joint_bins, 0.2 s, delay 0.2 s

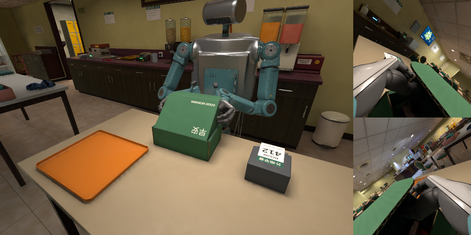R joints 26 25 -55 124 -54 -91 155, 519 -168 134, 96 22 -15, 23 -97 0, 46, tips 15 21 125, 21 83 126, 4 80 125. L joints 25 9 -53 114 -57 -76 148, 541 54 135, 90 -41 -14, -42 -91 0, 0, tips 15 -45 122, 22 -60 124, 4 -61 125. Torso joints 247. Base. Camera 1181 153 458, -82 -35 -45, -38 92 -3

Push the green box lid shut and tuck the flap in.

115 138 136 149 126 128 121 214 128 127 128 128 127 128 128 127 128 128 128 128 128 128 128 128 0 128 128 128 128 128 128 128 128 128 128 128 128 128
